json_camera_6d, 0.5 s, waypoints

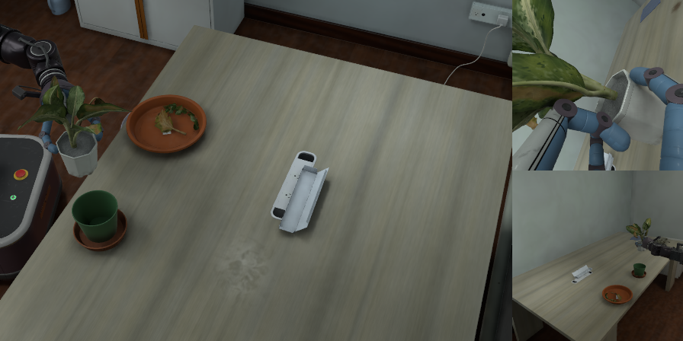R -380 -77 1464, 41 71 -57, -2 63 78, 66, tips 0 22 97, 44 23 147, -45 24 148. Camera 1389, 0 -65 -76
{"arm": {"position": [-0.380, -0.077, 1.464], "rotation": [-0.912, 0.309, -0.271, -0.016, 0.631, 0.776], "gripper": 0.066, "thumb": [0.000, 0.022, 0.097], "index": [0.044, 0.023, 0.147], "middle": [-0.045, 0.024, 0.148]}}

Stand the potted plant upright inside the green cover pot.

{"arm": {"position": [-0.379, 0.009, 1.564], "rotation": [-0.912, 0.309, -0.271, -0.016, 0.632, 0.775], "gripper": 0.050, "thumb": [0.000, 0.023, 0.097], "index": [0.029, 0.018, 0.146], "middle": [-0.029, 0.020, 0.146]}}
